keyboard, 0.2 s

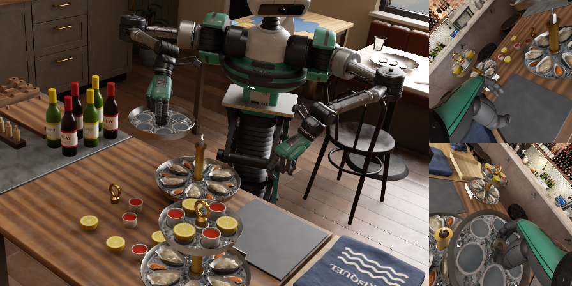R -95 766 1599, 0 100 1, -7 1 -100, 30, tips 15 27 124, 24 71 125, 6 72 125, -10 43 56, -22 42 51. L 286 842 1440, 1 100 1, 88 -1 47, 50, tips 15 -14 125, 24 -79 125, 6 -79 125, -10 -40 66, -21 -39 60. Base. Camera 1061, 4 46 88, 100 -9 0

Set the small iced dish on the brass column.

R> d38 w3 q4 x15
